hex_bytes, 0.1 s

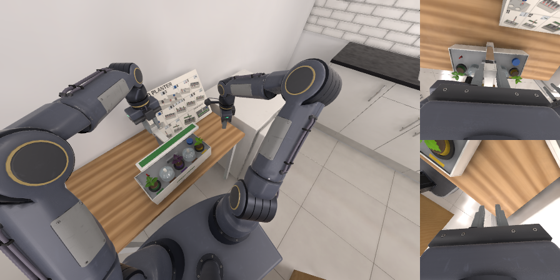R 74 558 513, 0 100 0, -4 0 100, 24. L -238 443 388, 3 100 -3, 68 0 73, 27. Base. Camera 710, 0 81 59, 100 0 0

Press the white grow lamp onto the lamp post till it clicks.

801804803800800800C888047FF7FF80F806800DAE800800800
